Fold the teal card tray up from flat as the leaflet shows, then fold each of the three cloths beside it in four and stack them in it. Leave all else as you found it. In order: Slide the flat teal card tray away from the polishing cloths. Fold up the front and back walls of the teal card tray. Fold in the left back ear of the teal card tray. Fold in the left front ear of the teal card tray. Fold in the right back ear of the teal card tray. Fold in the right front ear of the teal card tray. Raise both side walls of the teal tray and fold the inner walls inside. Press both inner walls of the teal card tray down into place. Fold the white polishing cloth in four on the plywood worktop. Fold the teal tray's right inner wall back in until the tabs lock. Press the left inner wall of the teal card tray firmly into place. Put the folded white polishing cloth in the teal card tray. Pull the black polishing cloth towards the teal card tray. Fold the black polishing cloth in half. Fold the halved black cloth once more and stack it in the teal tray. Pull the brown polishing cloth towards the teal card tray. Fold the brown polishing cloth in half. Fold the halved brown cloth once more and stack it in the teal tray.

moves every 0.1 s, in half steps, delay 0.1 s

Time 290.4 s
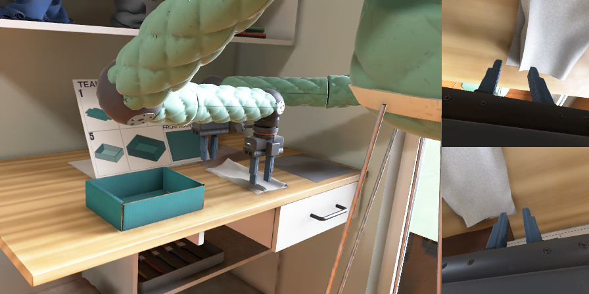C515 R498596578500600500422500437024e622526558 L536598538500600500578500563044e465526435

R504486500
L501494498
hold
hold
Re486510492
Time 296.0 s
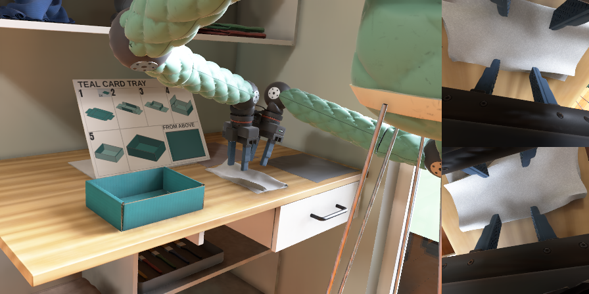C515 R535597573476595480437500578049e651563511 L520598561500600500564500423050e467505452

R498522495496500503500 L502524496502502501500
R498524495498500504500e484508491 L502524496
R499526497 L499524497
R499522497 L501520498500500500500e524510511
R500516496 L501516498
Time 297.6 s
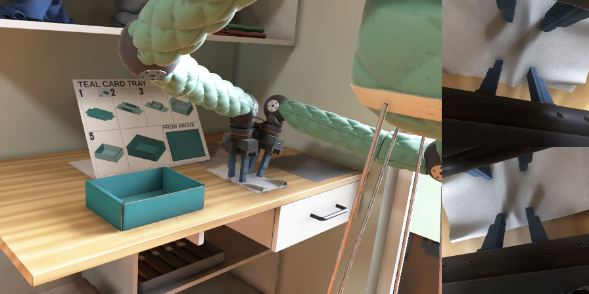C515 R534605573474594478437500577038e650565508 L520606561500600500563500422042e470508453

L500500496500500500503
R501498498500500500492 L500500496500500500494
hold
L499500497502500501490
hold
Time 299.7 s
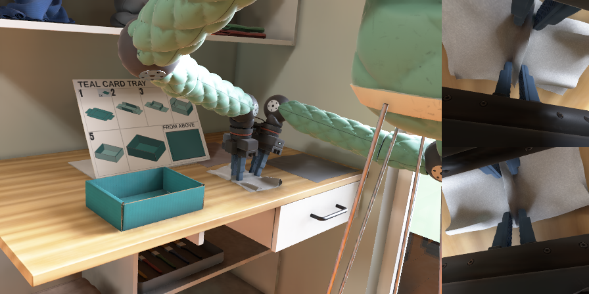C515 R534605573473594478436500577012e650565508 L520606561500600500563500422013e470508453

hold
R499498497501500498496 L500500496500500500495
hold
hold
hold
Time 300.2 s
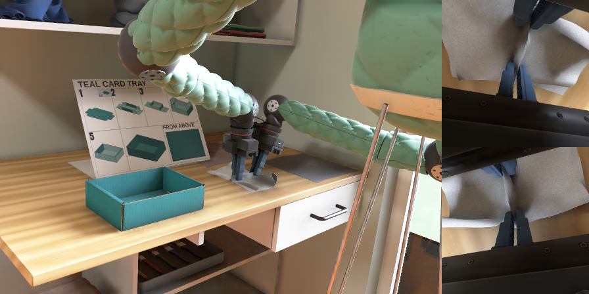C515 R534605573474594479436500577007e650565509 L521606561500600500563500422007e470508453

R501498498500500500495
hold
hold
hold
hold
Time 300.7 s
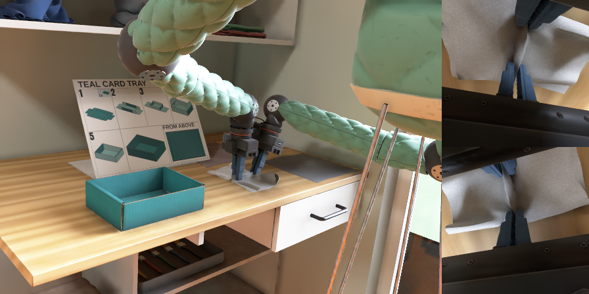C515 R534605573474594478436500577004e650565509 L520606561500600500563500422007e470508453

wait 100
R501496498 L499498497
hold
R501496498 L499496497500500500495
R501494498
R501492498 L500494496
hold
hold
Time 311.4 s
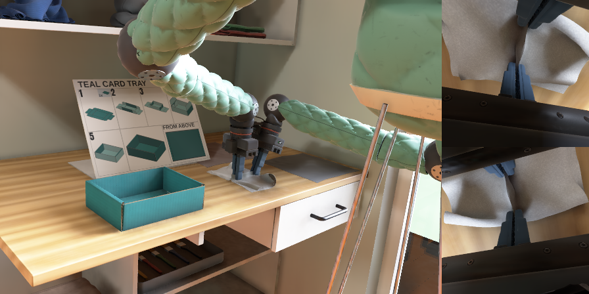C515 R534604573474594478436500577002e650565509 L521605561500600500563500422003e469508452

hold
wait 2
R502492496 L499492497
R502486496 L499486497
R501480498 L499478497
R501474498 L500474496
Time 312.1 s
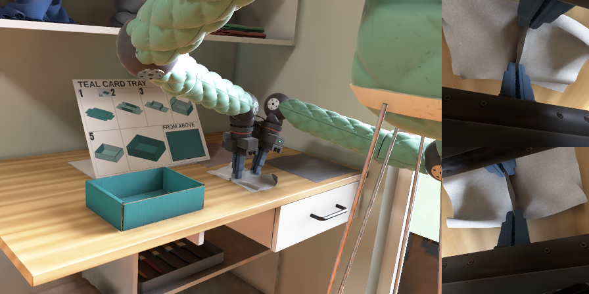C515 R534603573474594478436500577002e650565509 L520604561500600500563500422003e469507452

R501470498 L500470496
R501470498 L499470497
R501472498 L499472497
R501474498e485500508 L502476496
R501480498 L500482496
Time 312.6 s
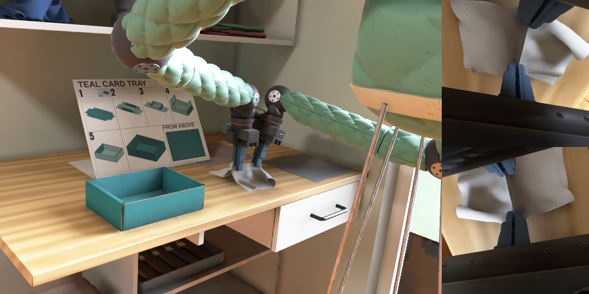C515 R534597573474594478436500577002e650564511 L520598561500600500563500422003e467505452

R499486497 L499486497
hold
R501494498
L500496496
hold
hold
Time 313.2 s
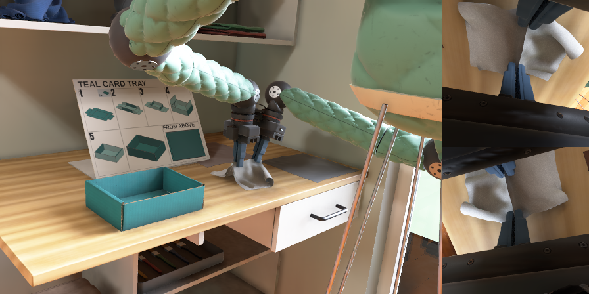C515 R534594573474594478436500577002e650564511 L521595561500600500563500422003e466504452

R501482498 L499482497e506492510
R501466498 L499464497e500482509
R499448497 L497446496e495478509
R500436496 L498438495e493476508
R498430495e507470547 L498432495e492474507
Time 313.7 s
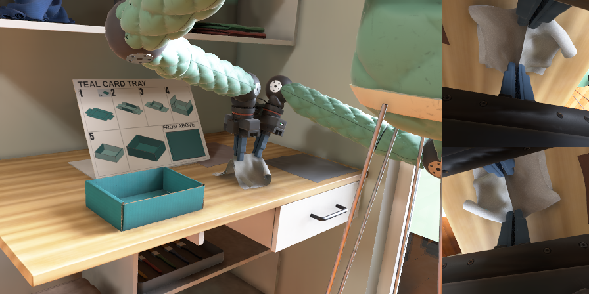C515 R534588573474594478436500577002e649563512 L520589561500600500563500422003e463500452

R498430492e516458559 L498432492e490472506
R496432491e519452565 L496434486e486472501
R492436482e513458557 L490436481500498500500
R486438472e512454559 L486438472
R481444464500498500500e499464547 L482444463
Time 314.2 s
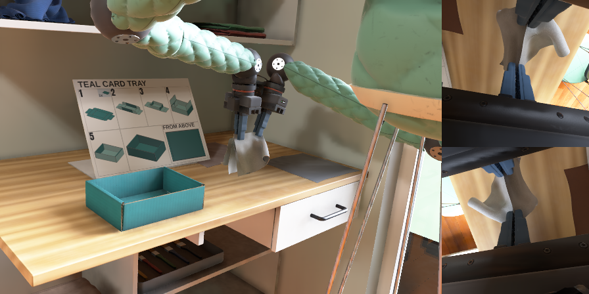C515 R533571571474594479436500577002e655554525 L519572559500600501563501423003e457491451

R477448458e491474538 L476450455500498500500
R474458452e491472538 L476458453
R471468448500498500500e485480528 L471468448
R471478444 L469478444497498501500
R471484441 L471486441
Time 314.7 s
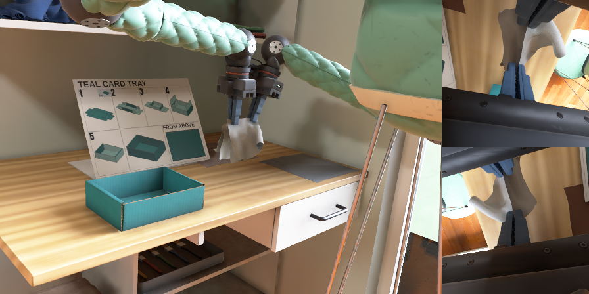C515 R526560560474594479435500576002e655546534 L513561548500600501564501423003e445485442

R470488438500498500500 L470488438500498500500
R472490439 L471490436
R472490439500498500500e471502507 L472492439500498500500
R472490439500498500500e475490521 L472494439
R472492439e472496514 L472494439
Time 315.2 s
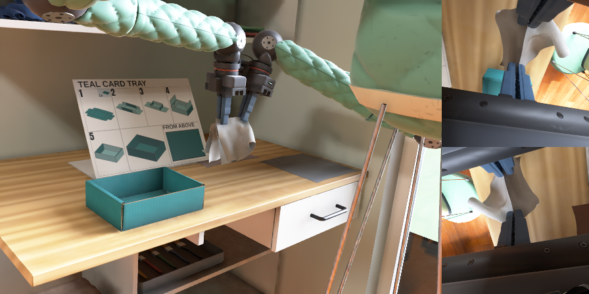C515 R519557545474594478434500576002e649548533 L505558533500600501566501425003e435485429

R472494439500498500500 L472494439
R470494438 L471494436498498499500e471492453
R470496438500498500500 L470494438
R468496437 L467494439499498502500
R466496441 L466496441
